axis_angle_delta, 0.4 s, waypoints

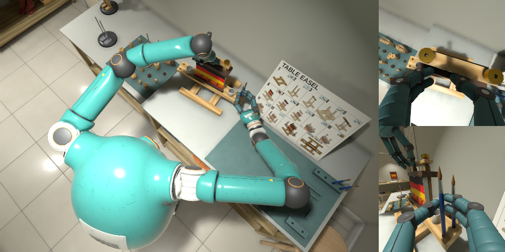R 531 -323 170, 82 57 1, 57 -82 0, 5, tips 0 -12 146, 12 10 147, -12 11 147. L 590 -132 267, 43 1 -90, -1 -100 -1, 30, tips 0 24 146, 12 -23 147, -12 -23 147. Base. Camera -25 -278 1102, 33 13 -93, 32 -95 -2

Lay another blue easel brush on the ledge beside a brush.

right position: 0.0 0.0 -0.4; gripper: 0.0; thumb: 0.0 0.6 -0.3; index: 0.0 -0.6 -0.2; middle: 0.0 -0.5 -0.2
left position: 0.1 0.0 0.0; rotation: -0.23 -0.33 0.91 0.2; gripper: 3.1; thumb: 0.0 0.1 0.1; index: 0.0 0.0 0.0; middle: 0.0 0.0 0.0
base: 0.0 0.0 0.0
